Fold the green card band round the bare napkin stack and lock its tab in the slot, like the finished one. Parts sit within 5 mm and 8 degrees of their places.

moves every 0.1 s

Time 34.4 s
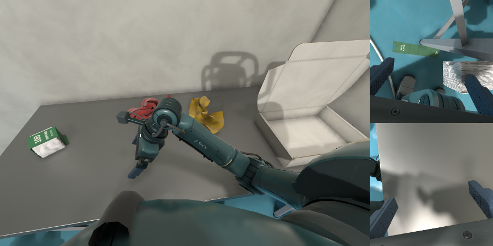C546 R459606313443582493487500599110e548604298 L424699262505594535578475557110e413602182

L515503516
L513503514
L508501509
hold
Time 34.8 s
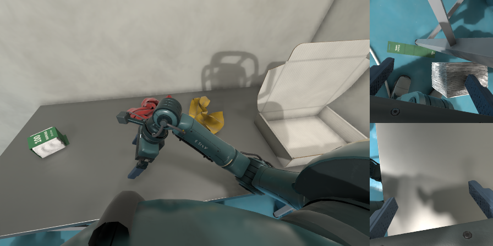C546 R459606313443582493487500599110e548604298 L429700267505594535578475557110e417606186

hold
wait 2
Le492498502
Le486496505
L502500502e488498507
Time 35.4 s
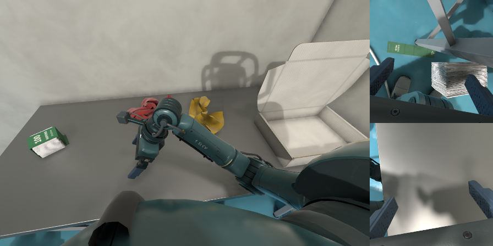C546 R459606313443582493487500599110e548604298 L429700267505594535578475557110e414605187

L508501507500501500500
L512501511500502501500
L514501513500502501500
L513501513500502501500
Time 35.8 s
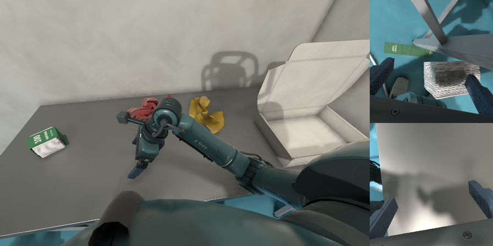C546 R459606313443582493487500599110e548604298 L433700271505594535580475555110e415607191

L513501513500502501500
L514501513499502501500
L513501514499502501500
L511503513500502501500
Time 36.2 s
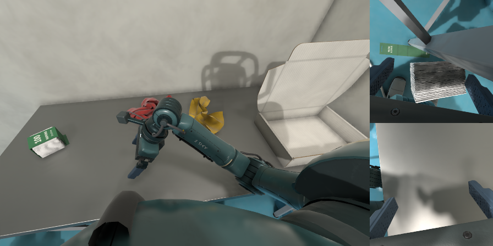C546 R459606313443582493487500599110e548604298 L439701277504594534582477553110e419610196

L508506509
L505508506500501500500e501503511
L502510505e497502512
L500511504e498502511
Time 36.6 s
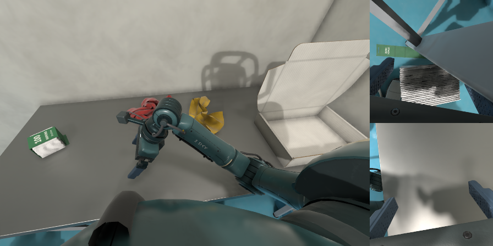C546 R459606313443582493487500599110e548604298 L441703280504594534583478552110e420612201

L500511504
L500508503
hold
hold
